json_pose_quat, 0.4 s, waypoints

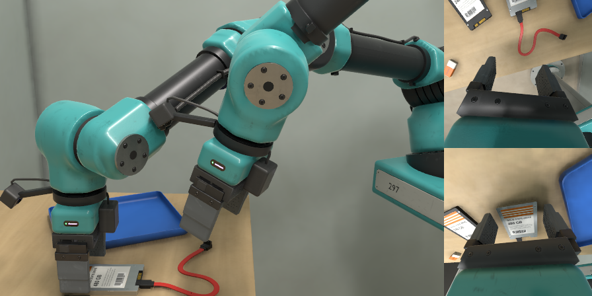R 827 -14 26, 2 -1 -100, -39 -92 0, 86. L 680 106 133, 23 -26 -94, -76 -65 0, 75. Camera 905 660 407, -37 -88 -30, -92 39 1
{"right": {"position": [0.827, -0.014, 0.026], "rotation": [0.004, 0.980, -0.197, 0.011], "gripper": 0.086}, "left": {"position": [0.680, 0.106, 0.133], "rotation": [0.072, 0.893, -0.414, 0.160], "gripper": 0.075}}

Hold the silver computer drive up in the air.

{"right": {"position": [0.827, -0.014, 0.013], "rotation": [0.003, 0.980, -0.197, 0.010]}, "left": {"position": [0.681, 0.106, 0.133]}}
